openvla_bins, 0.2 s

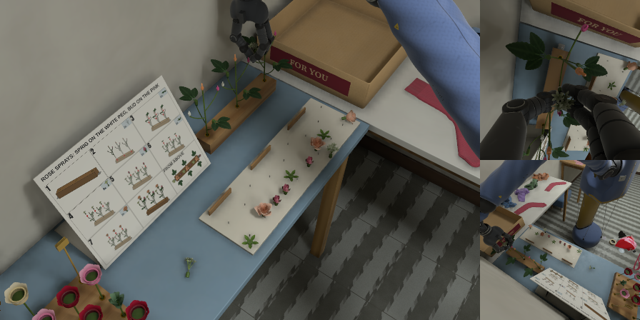R 37 -313 1505, 9 71 69, 89 25 -37, 0, tips 0 -11 176, 15 12 178, -15 9 177. Base. Camera 1183, 0 -62 -78

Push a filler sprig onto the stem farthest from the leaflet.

128 130 130 128 128 128 0 128 127 129 128 128 128 128 128 128 128 128 128
